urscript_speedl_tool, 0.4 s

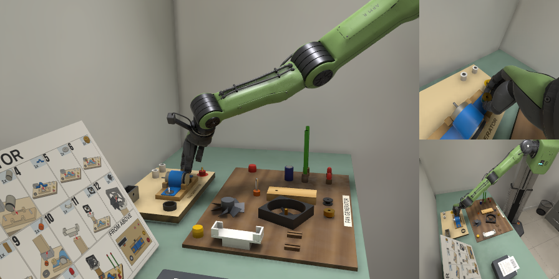R -77 371 1028, -24 97 -2, -3 1 100, 15, tips 14 31 124, 24 63 125, 6 60 124, -10 43 56. Base. Camera 428, -1 27 96, 100 3 0

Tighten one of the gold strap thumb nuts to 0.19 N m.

speedl(in_tool([-0.002, -0.001, 0.000, 0.01, -0.05, -0.05]), a=5)
rq_move(202)
set_thumb([-0.008, -0.056, 0.016])
set_index([0.003, 0.027, 0.006])
set_middle([0.001, 0.026, 0.006])
set_ring([0.000, 0.000, 0.000])
set_base([0.000, 0.000, 0.000])
